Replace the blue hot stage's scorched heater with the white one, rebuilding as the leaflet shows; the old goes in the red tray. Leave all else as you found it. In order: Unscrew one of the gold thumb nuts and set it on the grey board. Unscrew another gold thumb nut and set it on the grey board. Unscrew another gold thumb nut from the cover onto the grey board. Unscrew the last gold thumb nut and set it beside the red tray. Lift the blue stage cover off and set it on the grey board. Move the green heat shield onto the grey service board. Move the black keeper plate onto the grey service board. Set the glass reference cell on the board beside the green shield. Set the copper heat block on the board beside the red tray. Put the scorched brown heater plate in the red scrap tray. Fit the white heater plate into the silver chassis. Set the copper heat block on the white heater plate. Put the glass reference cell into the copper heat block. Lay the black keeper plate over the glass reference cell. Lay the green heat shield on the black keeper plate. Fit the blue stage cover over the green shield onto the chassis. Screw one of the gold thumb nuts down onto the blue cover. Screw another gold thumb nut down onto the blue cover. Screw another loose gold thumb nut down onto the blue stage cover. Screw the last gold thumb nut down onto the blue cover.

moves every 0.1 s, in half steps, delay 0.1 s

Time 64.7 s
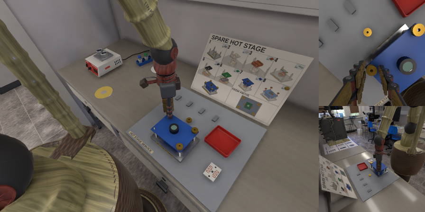C547 R500628358500600500499500400031e465470313

R498496498502606498500
R496496498500568500500
hold
R498498500500504500500
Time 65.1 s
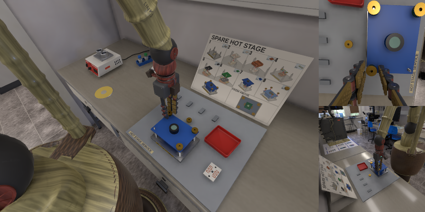C547 R500628358500600500433500425031e465470313

hold
hold
R498496498500496500489
R498496498500494500500
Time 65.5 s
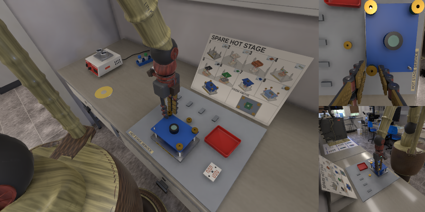C547 R500628358500600500432500427031e465470313

R498496500500492500500
R498496500500488500500
R498496498500478498500
R498496498500464498500
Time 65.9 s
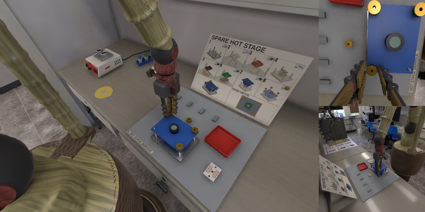C547 R500628358500600500437500422025e465470313

R498496498500432500500
R498496498500402500500
R498496498500388500500
R498496498500384500500
